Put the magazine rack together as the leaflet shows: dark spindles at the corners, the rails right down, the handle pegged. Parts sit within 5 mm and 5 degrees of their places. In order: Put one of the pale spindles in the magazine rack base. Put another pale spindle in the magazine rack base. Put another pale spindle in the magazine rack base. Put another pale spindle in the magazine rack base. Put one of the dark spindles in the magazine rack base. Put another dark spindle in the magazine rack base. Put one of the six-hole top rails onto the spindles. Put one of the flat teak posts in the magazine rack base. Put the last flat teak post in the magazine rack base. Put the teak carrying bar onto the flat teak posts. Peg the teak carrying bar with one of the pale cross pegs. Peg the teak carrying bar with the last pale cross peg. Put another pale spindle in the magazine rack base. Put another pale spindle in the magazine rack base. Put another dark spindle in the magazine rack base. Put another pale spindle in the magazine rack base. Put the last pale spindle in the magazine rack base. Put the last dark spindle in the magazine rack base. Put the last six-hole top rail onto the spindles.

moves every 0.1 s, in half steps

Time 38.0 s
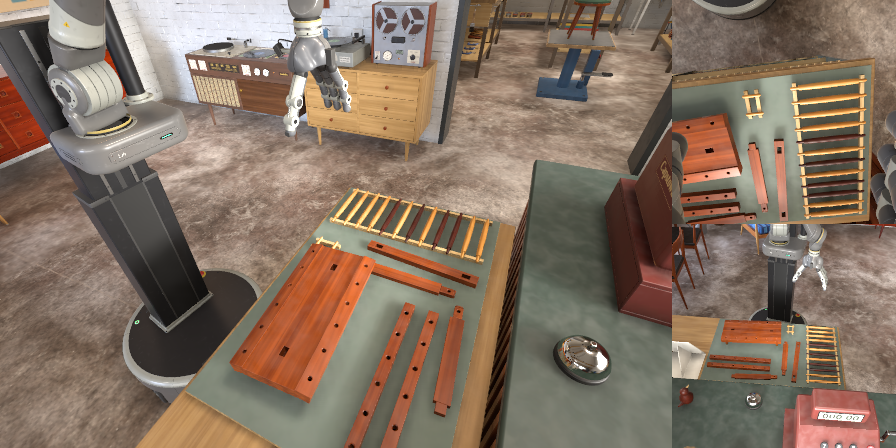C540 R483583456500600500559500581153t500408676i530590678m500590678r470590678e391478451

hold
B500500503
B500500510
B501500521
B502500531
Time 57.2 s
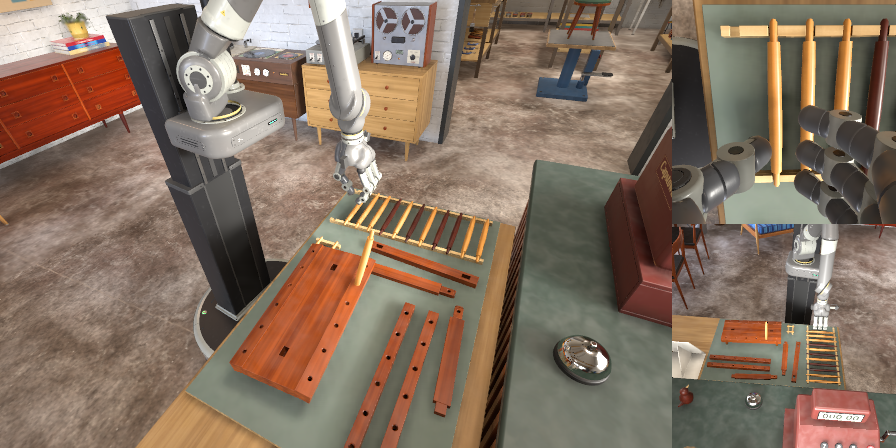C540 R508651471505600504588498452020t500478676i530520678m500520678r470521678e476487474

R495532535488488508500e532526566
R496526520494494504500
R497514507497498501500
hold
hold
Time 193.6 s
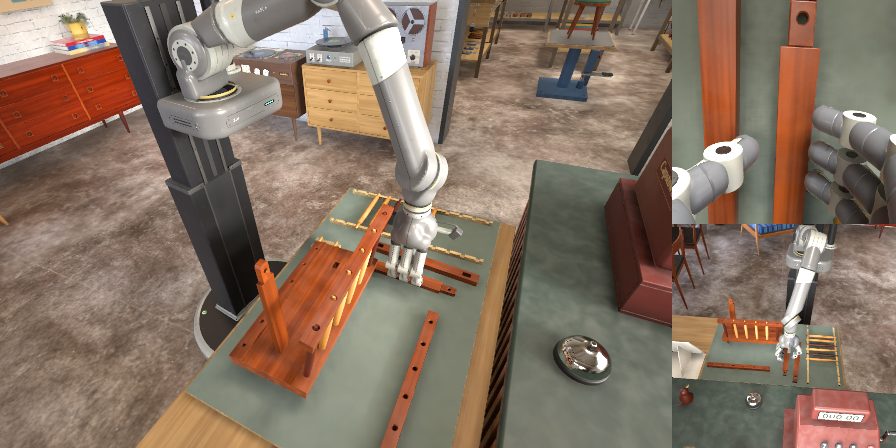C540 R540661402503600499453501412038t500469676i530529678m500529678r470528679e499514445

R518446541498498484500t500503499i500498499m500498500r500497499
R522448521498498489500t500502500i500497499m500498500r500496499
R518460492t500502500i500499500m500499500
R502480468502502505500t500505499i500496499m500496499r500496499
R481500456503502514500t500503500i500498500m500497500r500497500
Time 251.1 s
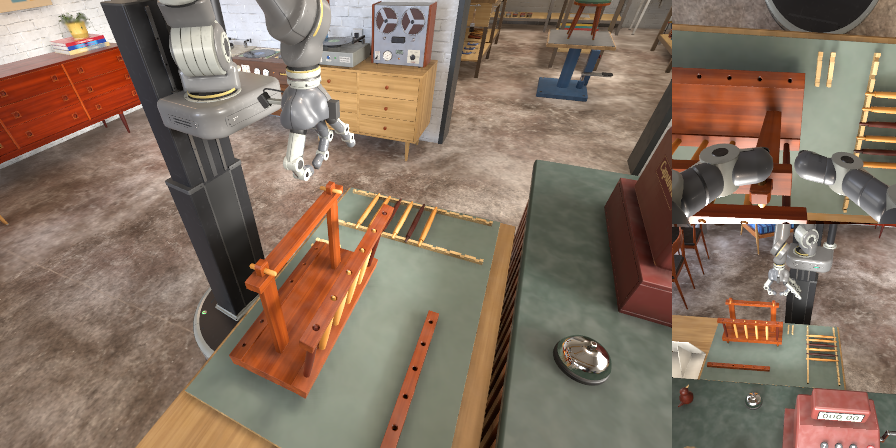C540 R484593406500600500544500590016t500480658i530624657m500518660r470624657e423457447

hold
hold
Rt500497503i500499501m500503502r500499501
Rt500483514i500491507m500518513r500491507
Rt500460521i500479515m500544520r500479515
Rt500442516i500473517m500558515r500471518
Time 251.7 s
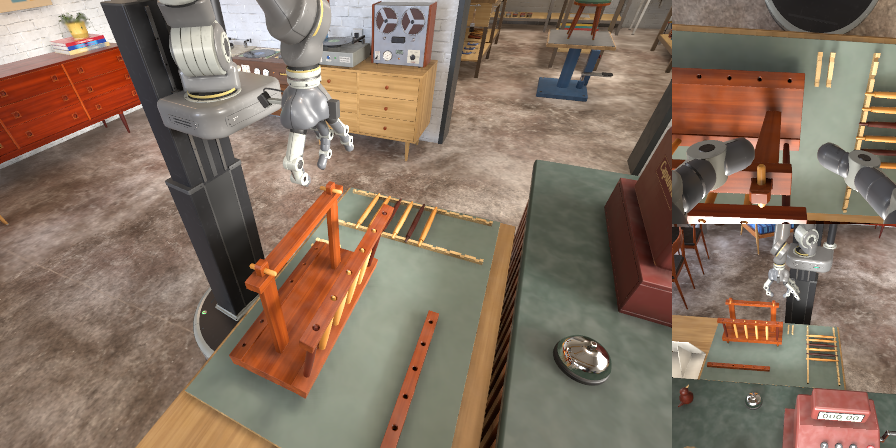C540 R484593406500600500544500590070t500455676i530611667m500548679r470611667e423458447

Rt500447506i500475514m500551504r500475514
Rt500463498
Rt500481496m500514497
Rr500498501
hold
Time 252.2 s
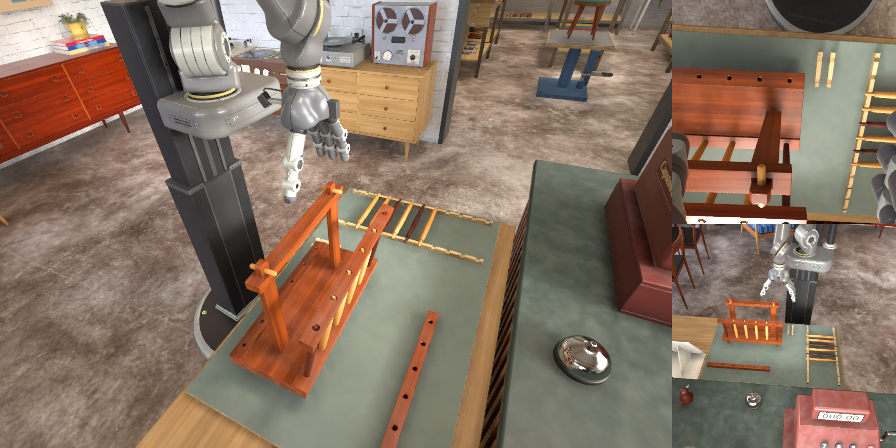C540 R484593406500600500544500590153t500409677i530591678m500590678r470591678e423458447

R504498506500502500500t500507499i500490501m500491500r500491500
R509494516500504500500t500511499i500487500m500488500r500488500
R516496536500512500500t500510499i500488500m500489500r500489500
R526506560500524500500t500508499i500490499m500490499r500489499
R534516573500530500500t500507500i500489500m500489500r500489500
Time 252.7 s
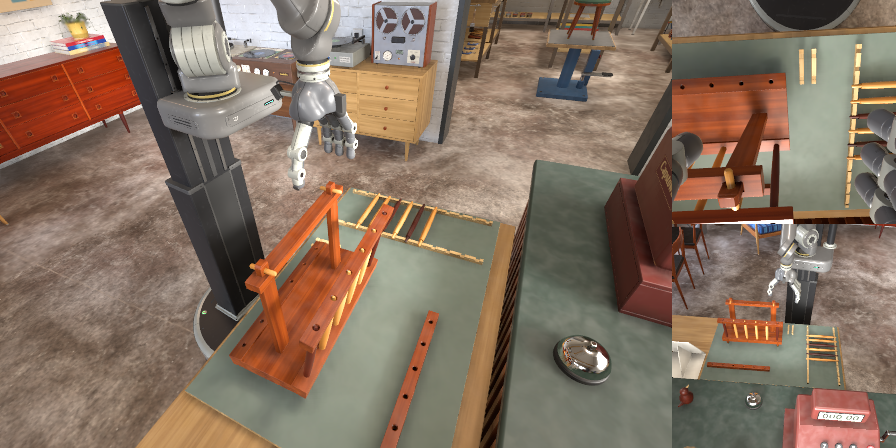C540 R488593416499600500556501583129t500421676i530573678m500574678r470573678e425457450

R537524577502534501500t500507500i500488500m500489500r500489500
R536530578503536499500t500507500i500488500m500488500r500488500
R535534576501536498500t500507499i500488500m500489500r500489500
R534540573501536498500t500508499i500488500m500489500r500489500
R533544569503534499500t500509500i500488500m500488500r500488500
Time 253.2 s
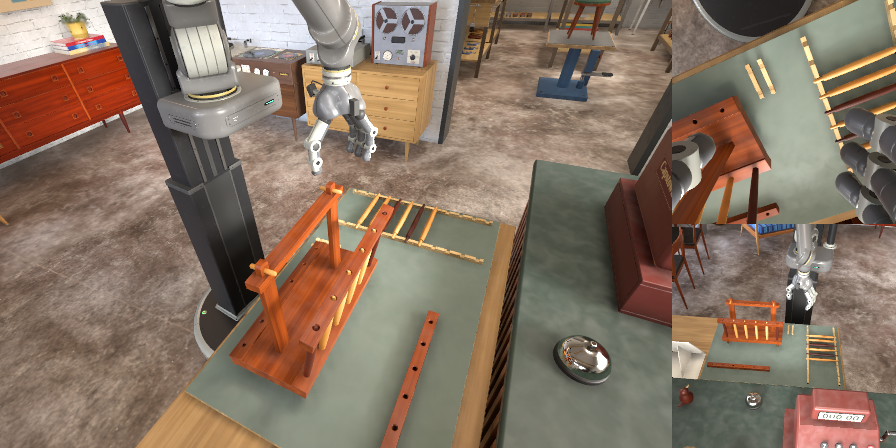C540 R498603437499600500581500559102t500432676i530555678m500556678r470556678e434458450

R531546564503536499500t500510500i500488500m500488500r500488500
R528550556501536498500t500510500i500488500m500488500r500488500e553522486
R525552551501536498500t500511500i500488500m500488500r500488500
R521554545501536498500t500511500i500488500m500488500r500488500
R520556538501536498500t500511500i500488500m500488500r500488500
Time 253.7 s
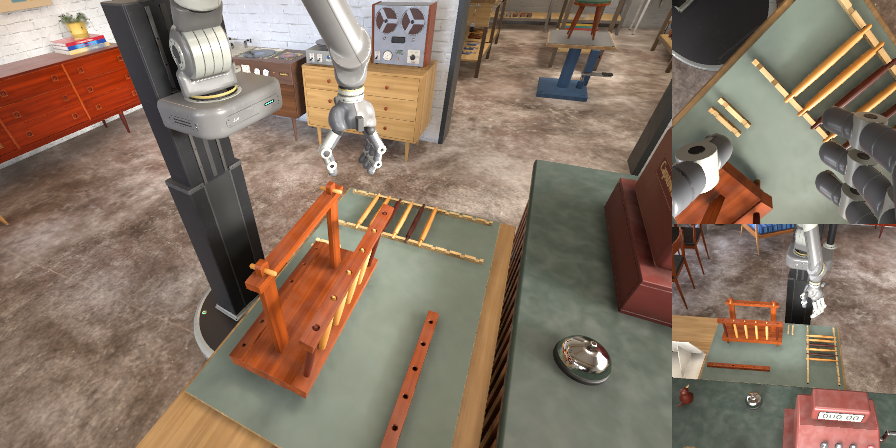C540 R506618452500600501596500527069t500446676i530537678m500538678r470538678e451464447

R517560533501536498500t500511500i500488500m500488500r500488500
R517560528499534497500t500512500i500488500m500487500r500487500
R516560525499534497500t500512500i500489500m500488500r500488500
R518560526499536497500t500512500i500495500m500494500r500494500
R518562526498536499500t500513500i500496500m500496500r500496500
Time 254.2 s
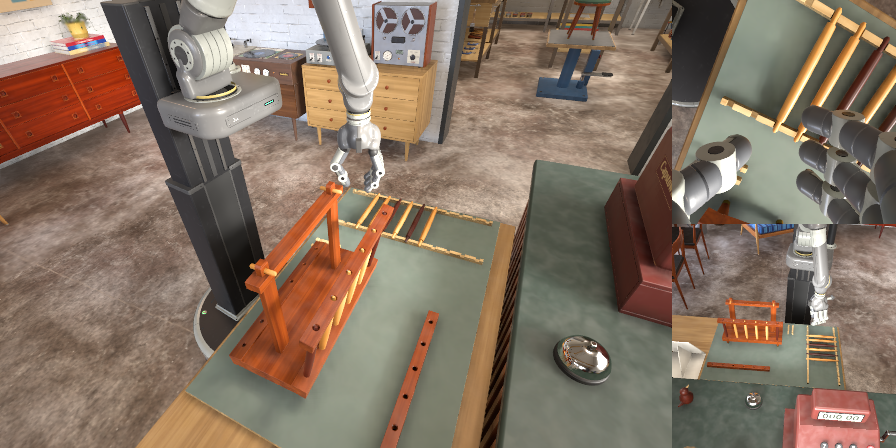C540 R510635459501600501600499492037t500463676i530522678m500523678r470523678e470474452

R517562528498536499500t500513500
R518560531499536497500t500513500
R519558533499534497500t500507498i500496499m500495499r500495499
R521556534498532499500t500503500i500499500m500499500r500499500
R516550530498526499500t500502500i500501500
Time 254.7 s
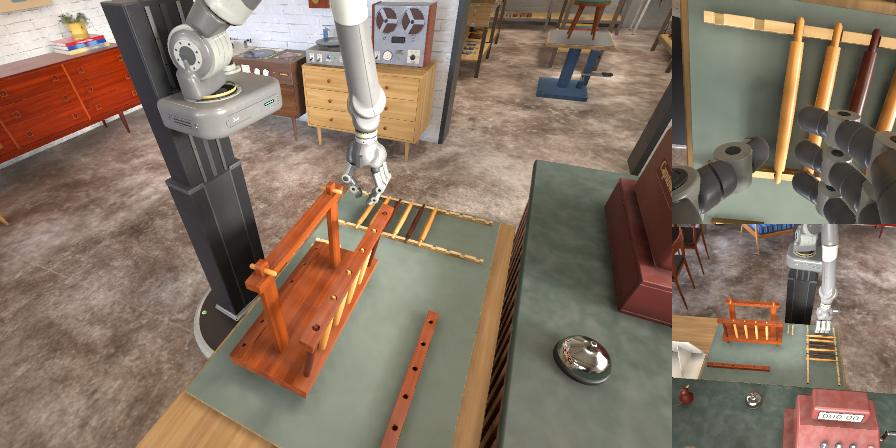C540 R516652468501600499592499460021t500475676i530519678m500519678r470519678e488486464

R512538520499516497500
R505522508t500502500i500501500m500501500r500501500
hold
R499500502500500500500
hold
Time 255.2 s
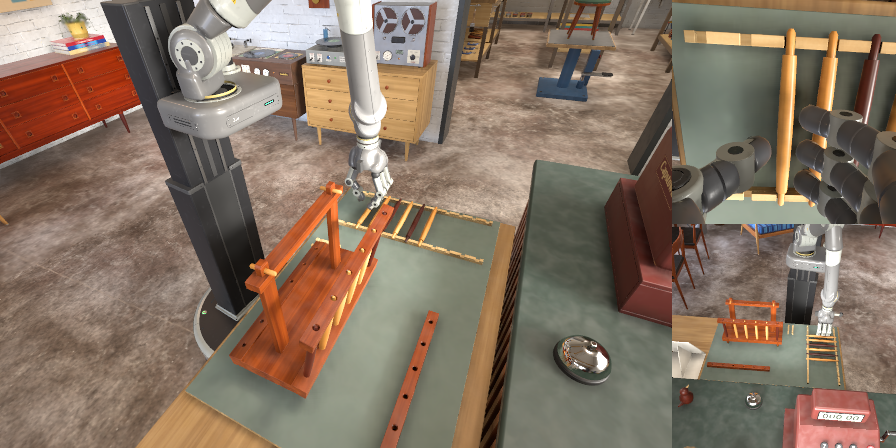C540 R517656470502600499590498456020t500477676i530520678m500520678r470520678e492491469

R500500500
R499506497
R499518497
R500530500
R502538501
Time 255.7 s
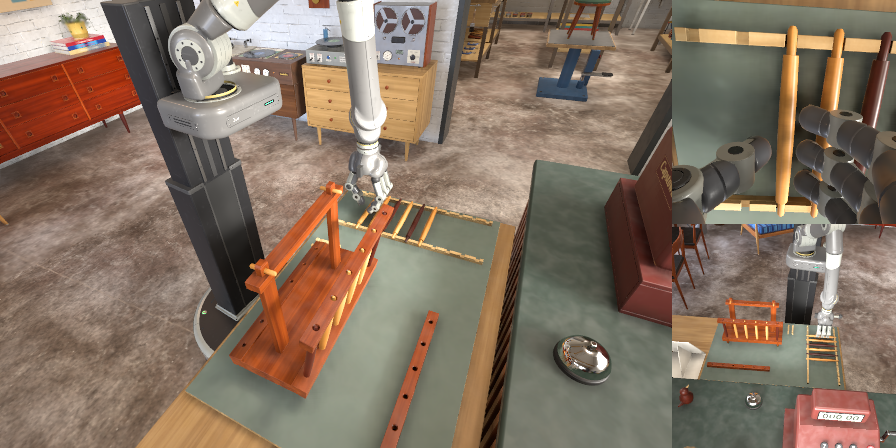C540 R517661470501600499590498456020t500477676i530520678m500520678r470520678e495495470

R500536500
R498526499
R500514500t500505500i500495500m500495500r500495500
R500508500m500501500
R503506499t500505500i500496500r500496500
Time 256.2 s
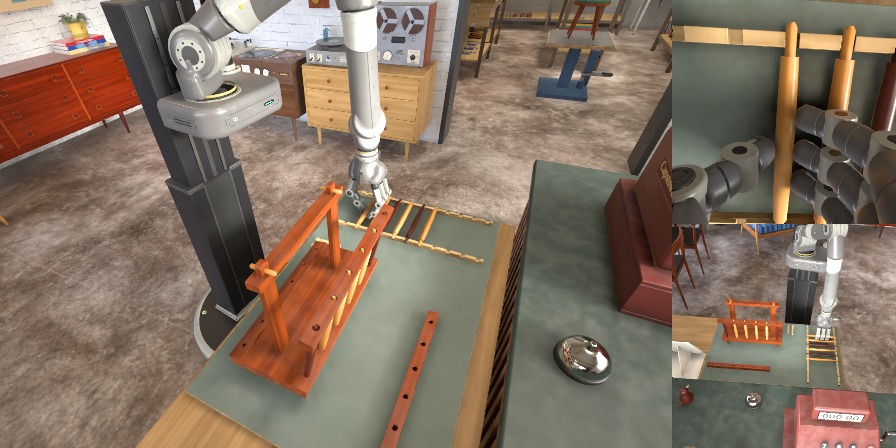C540 R517666470502600499590498456013t500481676i530517678m500517677r470517678e498500471

R500506500t500505500i500502500r500502500
Rt500505498i500498499m500498500r500497499
Rt500515493i500491497m500492498r500491497
Rt500524487i500485494m500486495r500485494
Rt500526486i500484494m500486495r500484494
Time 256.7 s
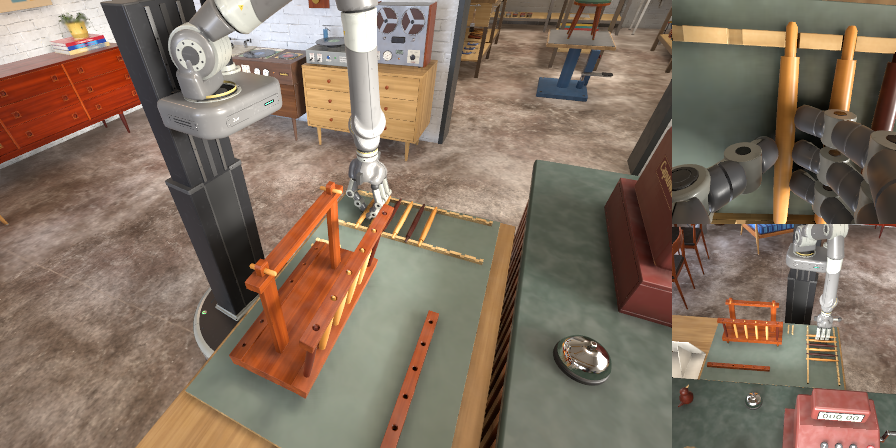C540 R517666470502600499590498456010t500484675i530516677m500516677r470516678e498500472

Rm500486495
Rr500484494
hold
R500496500
R500482500
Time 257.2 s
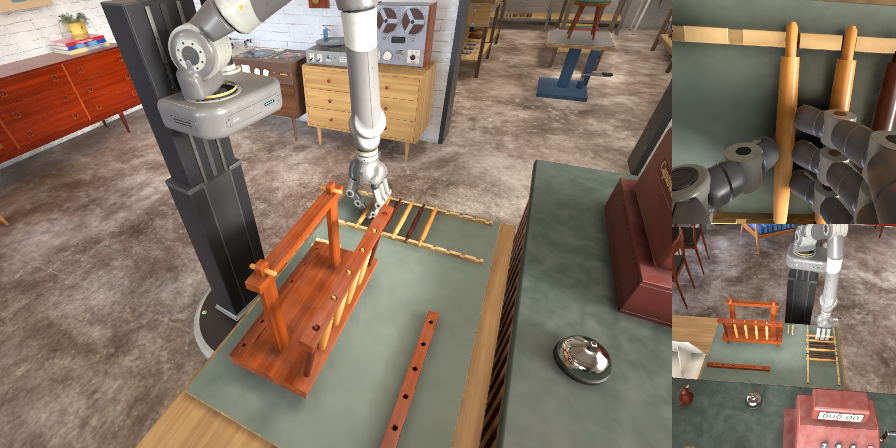C540 R517666470502600499590498456010t500484675i530516678m500516677r470516678e498500471

R500464496503502499500
R499452487505504493500
R499448474510506487500
R499450465514510480500
R496452455516512474500
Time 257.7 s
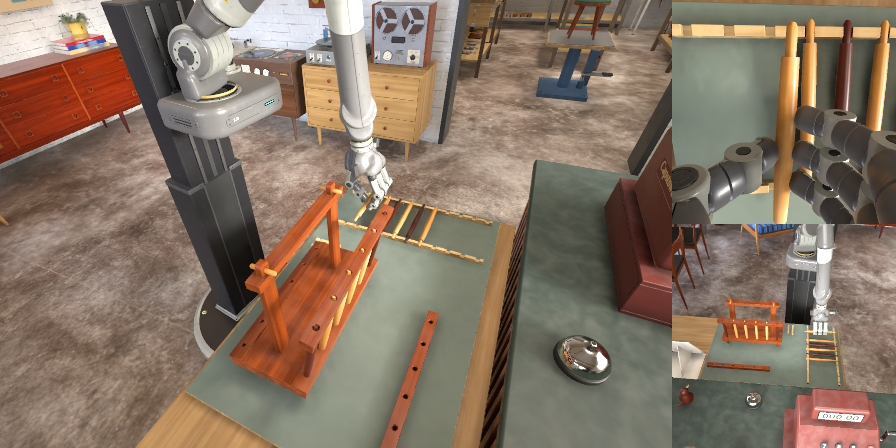C540 R517652464514599506586491450010t500484675i530516678m500516677r470516678e488488459

R494456455518512470500e436470400
R491458456520514471500e433478403
R491458458520514471500e431482413
R487456456520512471500e427486418
R483456455520512469500e421492416
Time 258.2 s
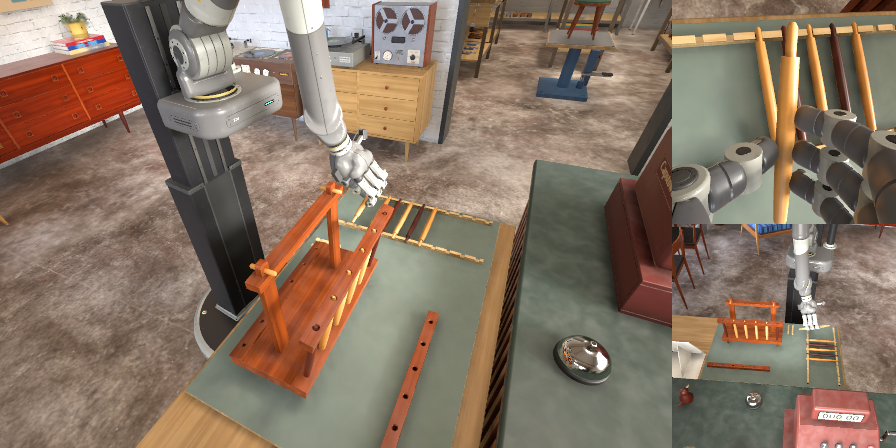C540 R515640452542589519574478437009t500484675i530516678m500516677r470516678e470482436

R481458454520514469500e417500414
R479460455520514471500e413506419
R474460456520514471500e413510425
R470462456520512469500
R465464457519512469500
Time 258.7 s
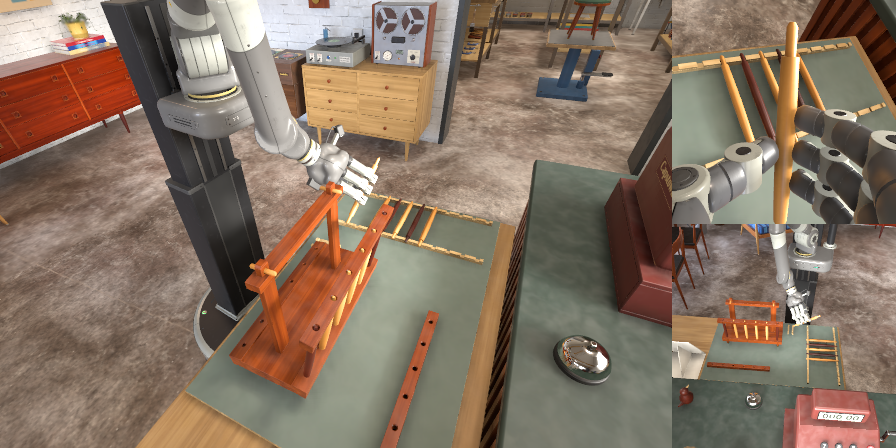C540 R509628439567569525558472424009t500484675i530516678m500516677r470516678e447482416

R461468457520512469500
R456472457520512469500
R453474456519514469500
R447480454520514471500
R445484453520512471500
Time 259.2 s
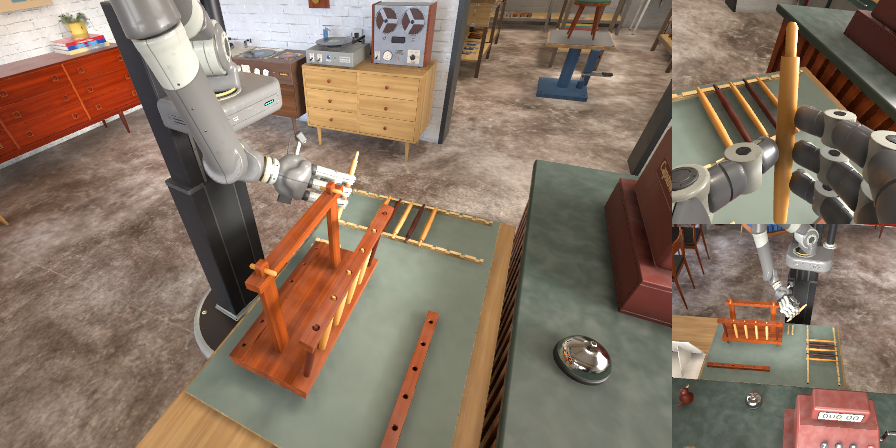C540 R496620427586544525540472412009t500484675i530516678m500516677r470516678e422491402

R442490452519512469500
R440496451519512469500
R439502448520512469500
R437508448520512469500
R439514448519512469500
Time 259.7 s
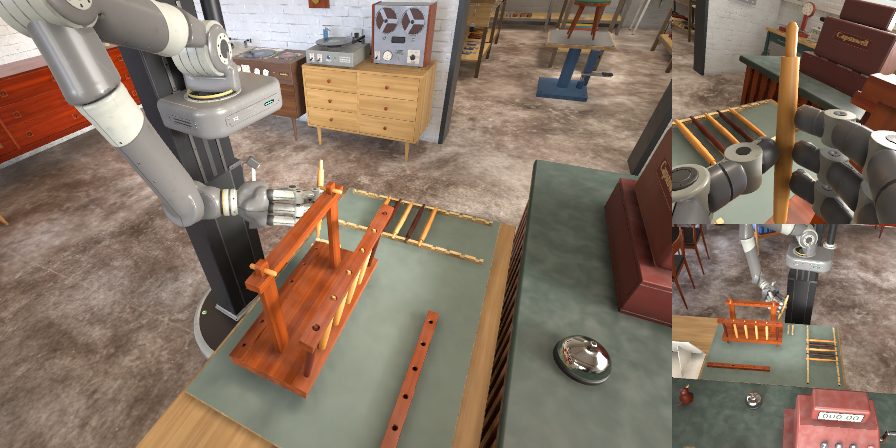C540 R480619413597513519522480404009t500484675i530516678m500516677r470516678e397510392

R440520449519512469500
R444526450518512470500
R450532453517512472500
R462532460513510477500
R479528472508506486500
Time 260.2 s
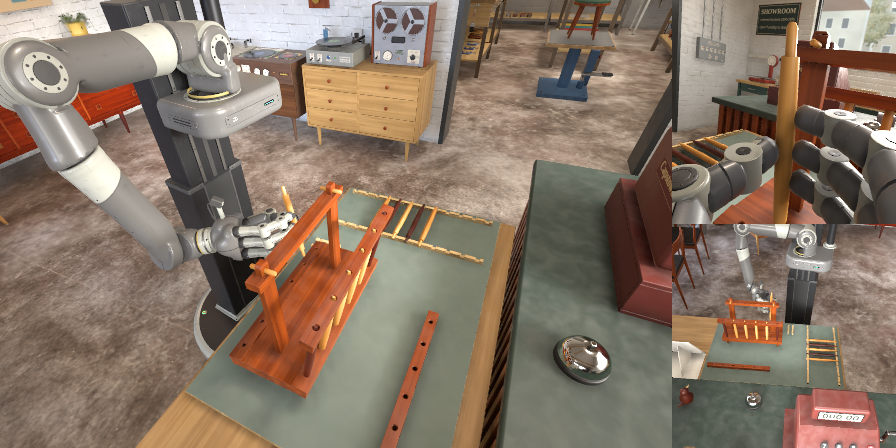C540 R466626400599486510509490401009t500484675i530516678m500516677r470516678e376537391

R491518486
R497508497
R500502500500502500500
hold
hold
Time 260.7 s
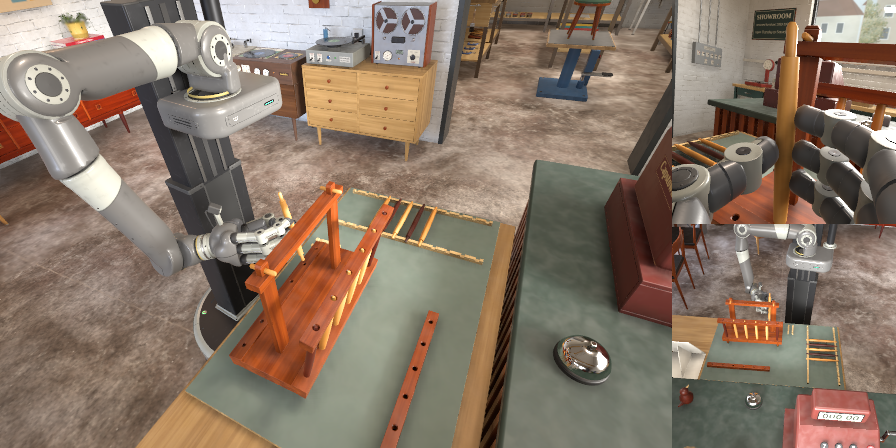C540 R466627399598485509507491401009t500484675i530516678m500516677r470516678e375542392

R502510501
R503520499
R503524497
R503526497
R504526500
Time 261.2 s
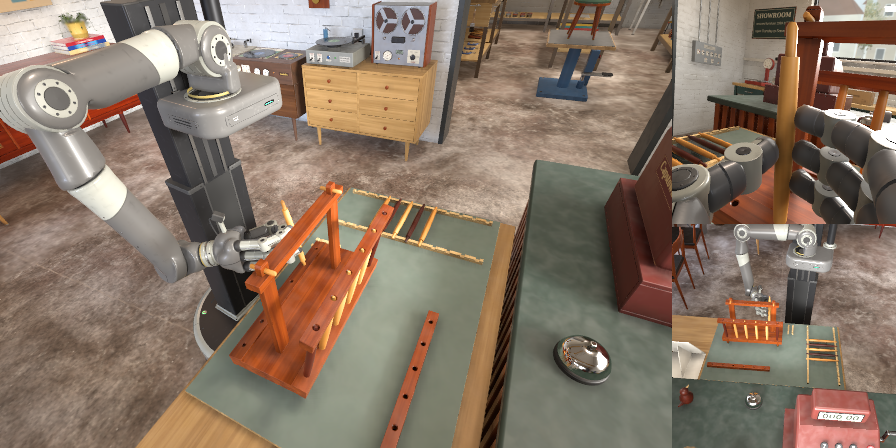C540 R467633398598485509507491401009t500484675i530516678m500516677r470516678e375547391

R504522500
R503512499t500524488i500484494m500485495r500484493
hold
hold
R500502500t500519491i500488495m500489496r500488495
Rt500507498i500496499m500496499r500496499
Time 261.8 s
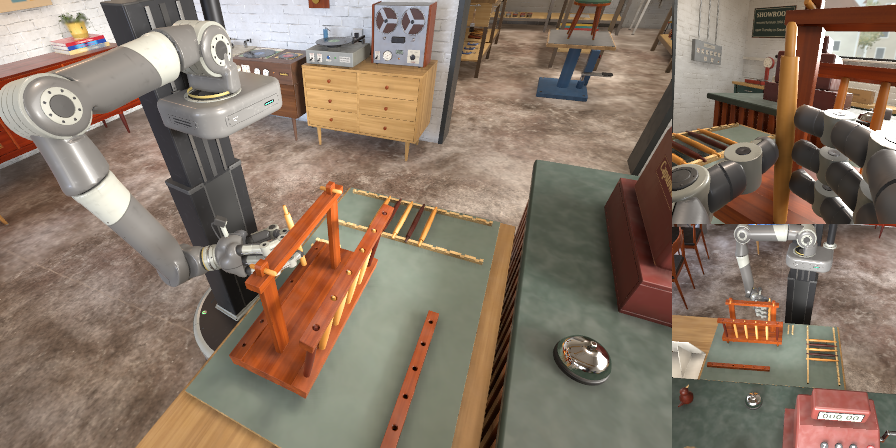C540 R467636398598485509507491401010t500483675i530516678m500516677r470516678e376550391

Rt500499500i500501500m500501500r500501500
Rt500498500i500502500m500502500r500502500
Rt500497500i500503500m500503500r500503500
R499500502t500497500i500504500m500504500r500504500
R487502499t500494500i500506500m500506500r500506500
R473504498m500504500
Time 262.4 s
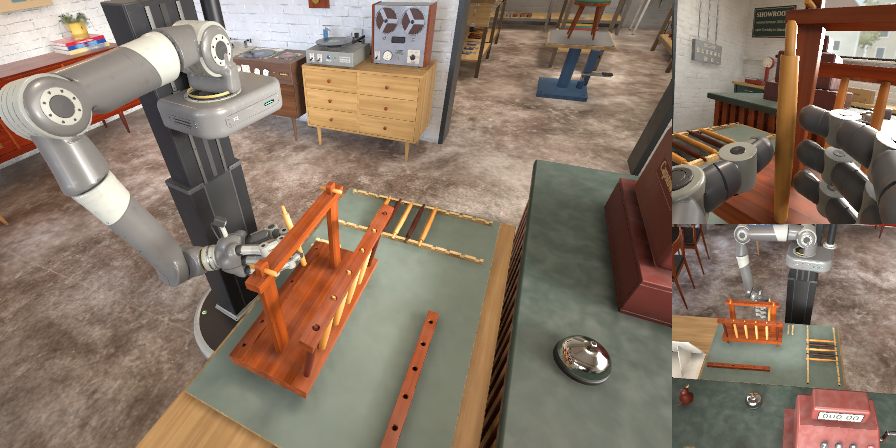C540 R466636398599485509507491401020t500478676i530521678m500521678r470521678e375550391

R458504503499498504500t500496500m500503500
R453504512495496509500
R458504525488490515500
R469504535485484522500t500502500i500497500m500497500r500497500
R478504539484482526500t500505498i500497499m500498499r500497499
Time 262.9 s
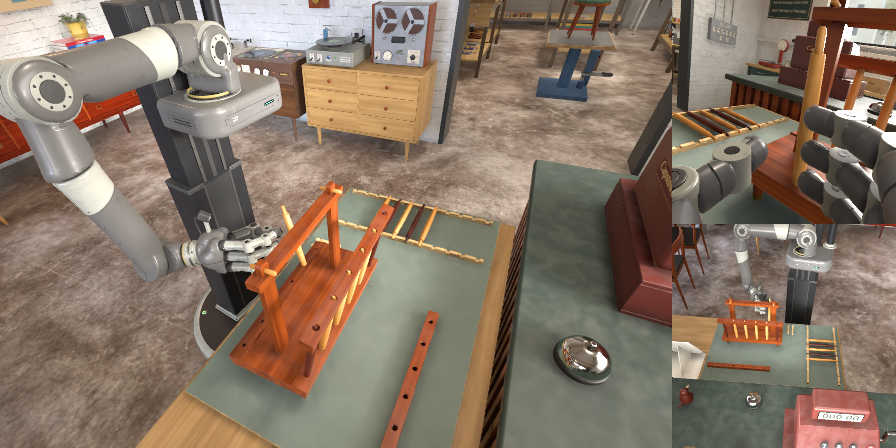C540 R455638403599497516516485402026t500475676i530523678m500523678r470523678e376541391

R488504542483482528500t500503500i500497500m500498500r500497500
R498504544483482528500t500506498i500497499m500497499r500497499
R507506543483484528500t500513496i500493498m500493499r500493498
R517510545482484530500t500501500i500499500m500500501r500499500
R528510545482484530500t500495502i500502501m500501501r500502501
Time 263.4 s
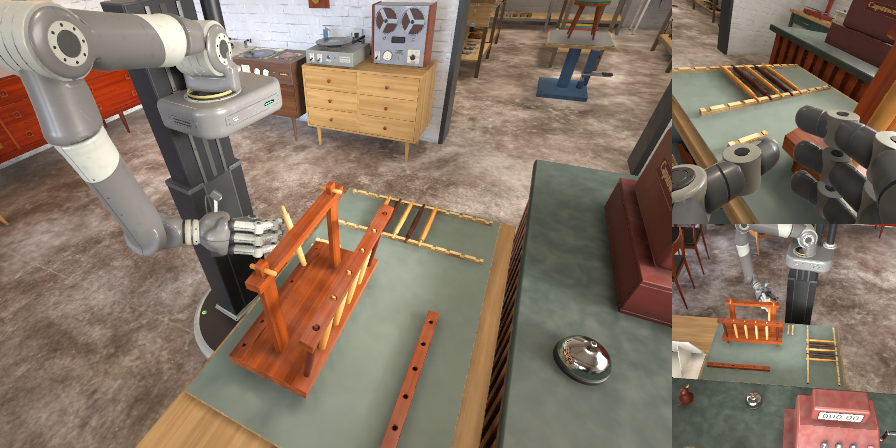C540 R455640415592527529535476410010t500485673i530517677m500518677r470517677e393523389

R536510544482484530500
R543510545482486530500
R549510545482486530500t500498501
R557510548482486530500
R563510548482488530500
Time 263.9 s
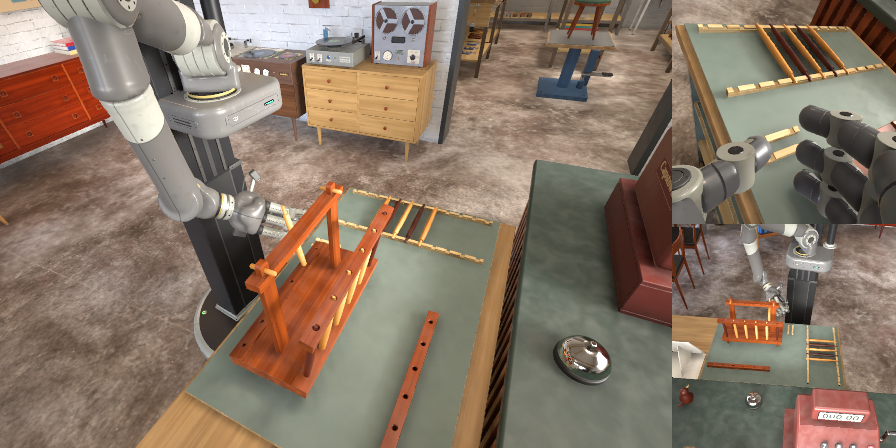C540 R467644428576556533554473420020t500477676i530520678m500520678r470520678e417508392

R565510547480488531500
R569508548480488531500
R571508549482488530500
R568508546483488528500
R565508542482490525500
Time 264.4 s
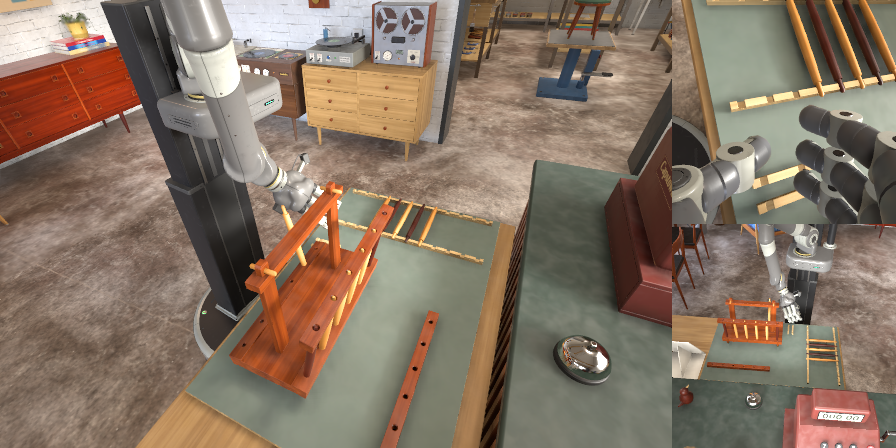C540 R486648441553580529570478432020t500477676i530520678m500520678r470520678e446495405

R562508539482490523500
R563506537482490523500
R565506538482490523500
R566508541482490523500e580480598
R570510540480490524500e573488599
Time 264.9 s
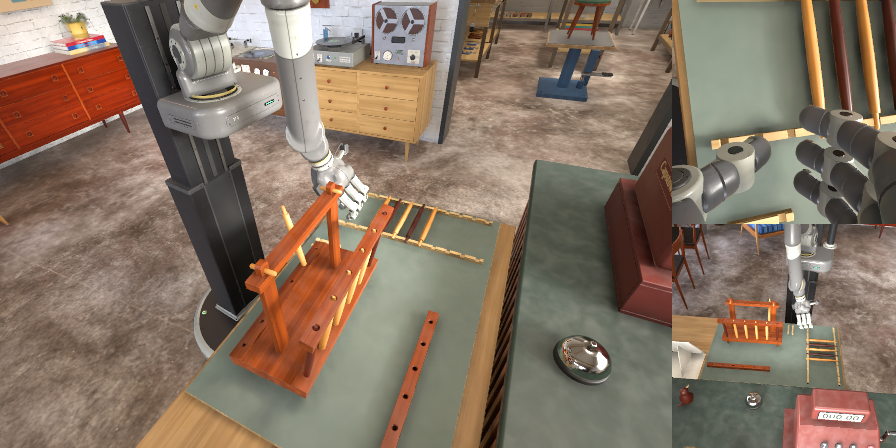C540 R503650452531593519580484443020t500477676i530520678m500520678r470520678e471488429

R566510539482490525500
R563508537482490525500
R565510538480490524500
R568514539480488524500
R556516533485490518500
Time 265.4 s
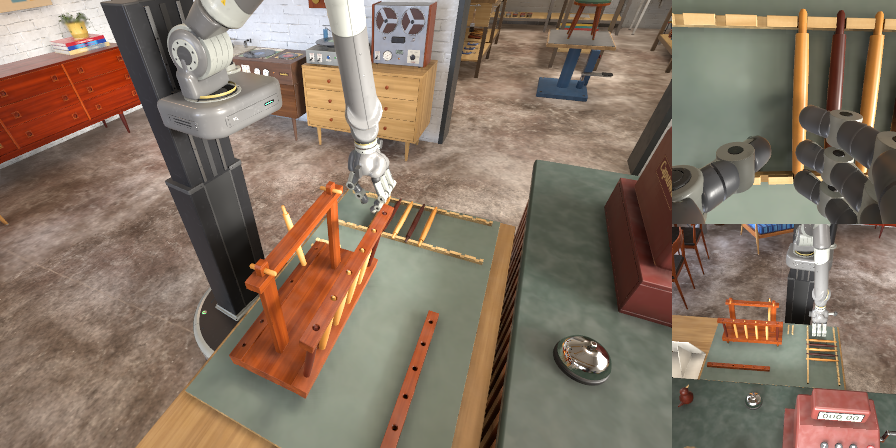C540 R521654463506600504588496453020t500477676i530520678m500520678r470520678e489490457

R536516518489496511500
R517512507
hold
R501502498500498500500
hold
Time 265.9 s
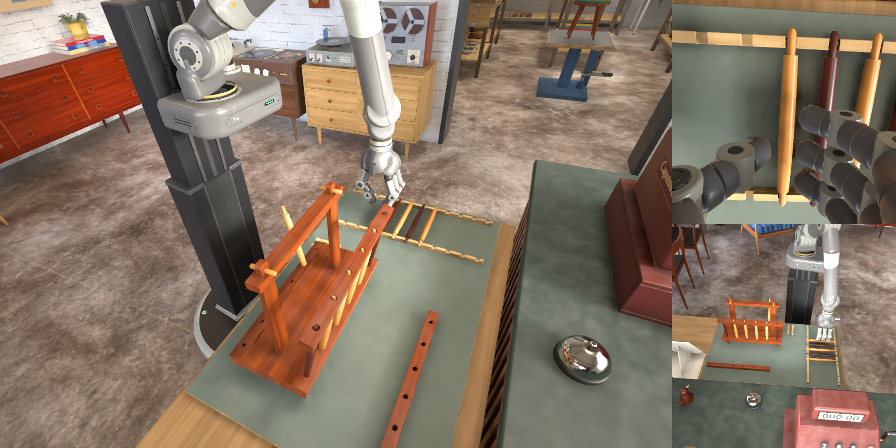C540 R526656466501600499590499455020t500477676i530520678m500520678r470520678e493494464

hold
R500510500
R500524500
R501536498
R501540498
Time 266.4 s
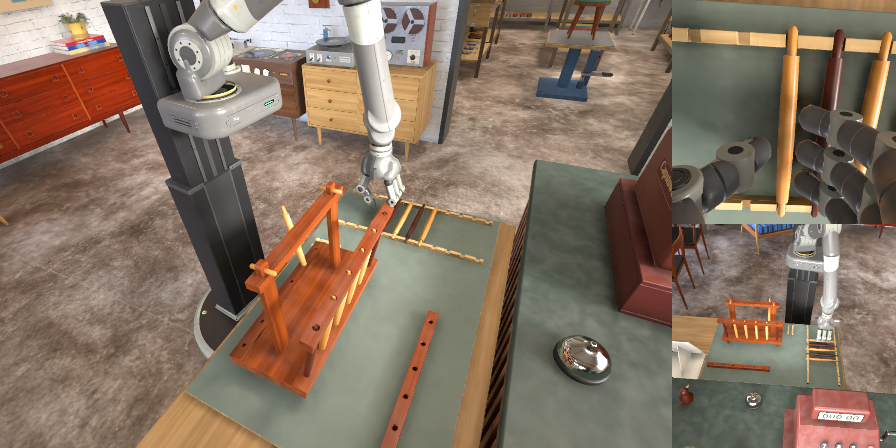C540 R526661466501600499590499456020t500477676i530520678m500520678r470520678e496498464

R500532500499502497500
R500520500t500504500i500496500m500496500r500496500
R500510500t500505500
Rt500505500i500496500m500496500r500496500
R500504500t500505500i500496500m500502500r500501500
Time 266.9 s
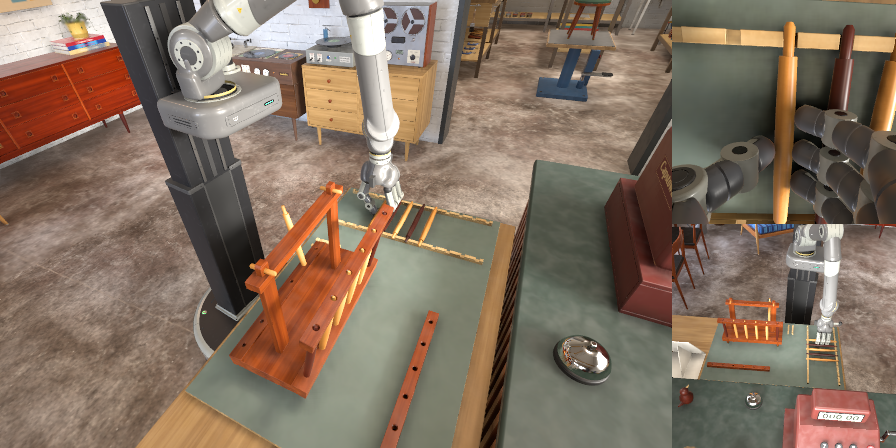C540 R526666466502600499589497455013t500480676i530516678m500516678r470517678e499502466

Rt500505498i500499500m500499500r500498500
Rt500516493i500493497m500493497r500492497
Rt500525487i500487494m500486495r500486494
Rt500527486i500486494m500485494r500485494
Ri500486494
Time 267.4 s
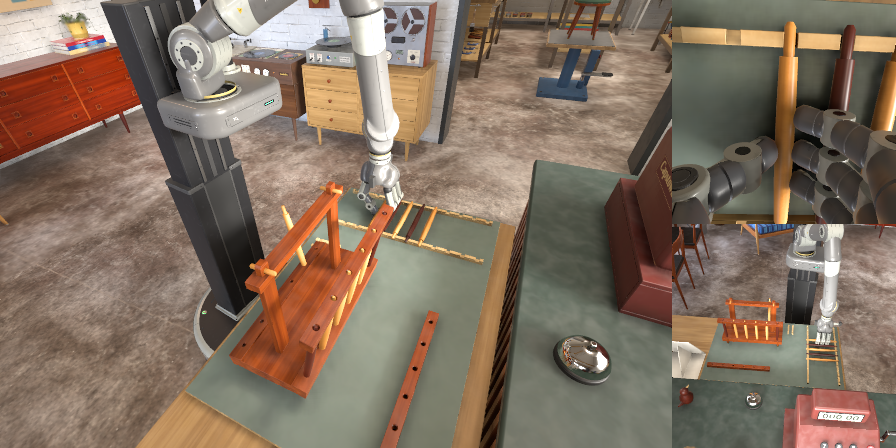C540 R526666466502600499589497455010t500483675i530515677m500516677r470516677e499502466

hold
R500500500
R498488499
R499472497
R490456492504500495500
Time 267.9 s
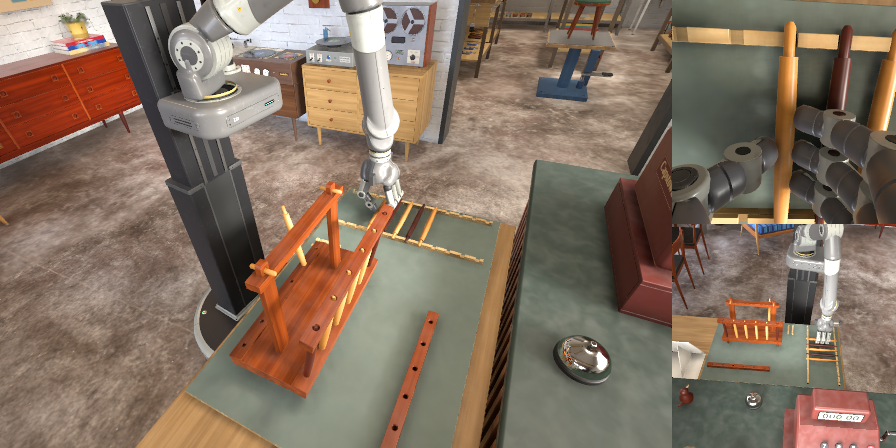C540 R526664466502600499589498455010t500483675i530515677m500516677r470516677e497499465

R481448484509502488500
R468458472514502482500
R457472466516504474500
R452480464519506469500
R447484464520506469500e443496394
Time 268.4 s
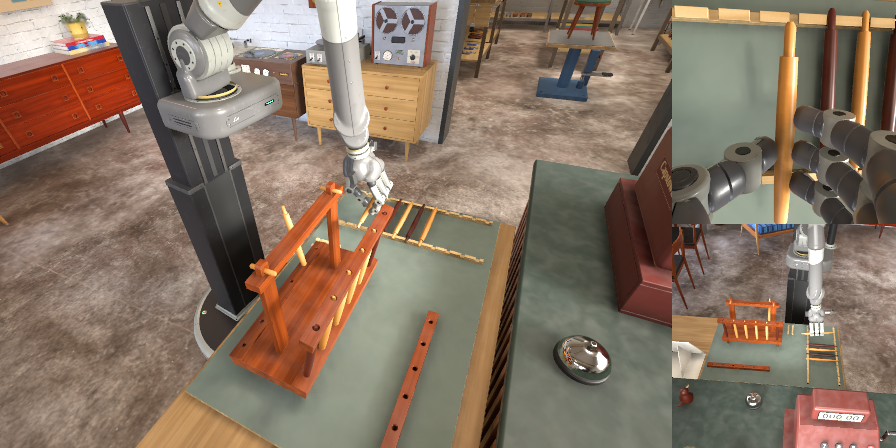C540 R517653459522597510586485451010t500483675i530515677m500516677r470516677e484489446

R441484464520506469500e445504404
R434486466521506467500e446514406
R430486464521508467500e453524415
R426486463520508469500e452532415
R423484461520506469500e433540401
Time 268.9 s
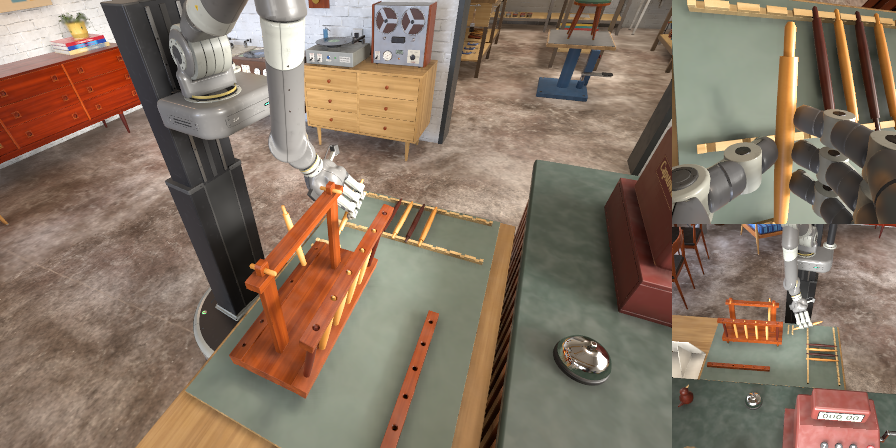C540 R500648449551583524576471442010t500483675i530515677m500516677r470516677e470493422

R419484460520508469500
R414482456520508469500
R410480454520508469500
R411480453522510470500
R413478449524510471500e385550438
